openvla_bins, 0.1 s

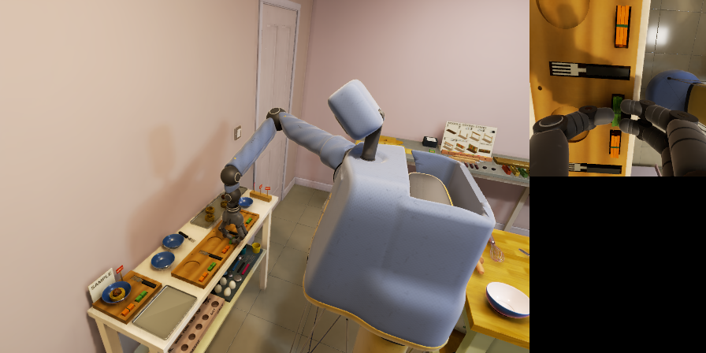R -162 318 1458, -5 89 46, 92 22 -33, 7, tips 0 -17 159, 15 13 161, -15 13 161. Base. Camera 994, 5 -89 -46

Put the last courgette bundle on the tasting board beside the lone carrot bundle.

128 129 129 128 128 128 0 128 127 129 128 128 128 128 128 128 128 128 128
